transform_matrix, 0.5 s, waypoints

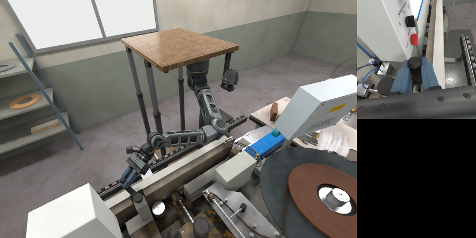R 689 -676 341, 22 -86 -47, -97 -25 0, 22. Camera 1133 -638 985, -67 38 -64, 53 85 -5
matrix: 0.117 -0.968 0.221 0.689 -0.452 -0.250 -0.856 -0.676 0.884 0.000 -0.467 0.341; gripper: 0.022

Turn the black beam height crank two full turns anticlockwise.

matrix: 0.113 -0.970 0.214 0.760 -0.453 -0.242 -0.858 -0.726 0.884 0.000 -0.467 0.341; gripper: 0.017
